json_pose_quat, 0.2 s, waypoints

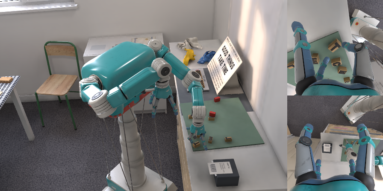R 447 -183 439, -1 0 -100, 0 100 0, 126, tips 0 -73 123, 72 0 123, 0 72 123, -72 0 123. L 492 61 61, -5 2 -100, -41 -91 0, 49, tips 0 31 123, 90 0 114, 0 -31 123, -94 0 110. Base. Camera 1110 -1042 1288, -55 60 -58, 77 63 -8
{"right": {"position": [0.447, -0.183, 0.439], "rotation": [0.003, 0.000, -1.000, -0.001], "gripper": 0.126, "thumb": [0.000, -0.073, 0.123], "index": [0.072, 0.000, 0.123], "middle": [0.000, 0.072, 0.123], "ring": [-0.072, 0.000, 0.123]}, "left": {"position": [0.492, 0.061, 0.061], "rotation": [0.006, -0.978, 0.208, 0.024], "gripper": 0.049, "thumb": [0.000, 0.031, 0.123], "index": [0.090, 0.000, 0.114], "middle": [0.000, -0.031, 0.123], "ring": [-0.094, 0.000, 0.110]}, "base": [0.000, 0.000, 0.000]}

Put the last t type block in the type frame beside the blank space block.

{"right": {"position": [0.447, -0.182, 0.439], "rotation": [0.001, 0.000, -1.000, 0.000]}, "left": {"position": [0.491, 0.061, 0.061], "rotation": [0.006, -0.978, 0.207, 0.024], "index": [0.094, 0.000, 0.111], "middle": [0.000, -0.032, 0.123], "ring": [-0.097, 0.000, 0.108]}}
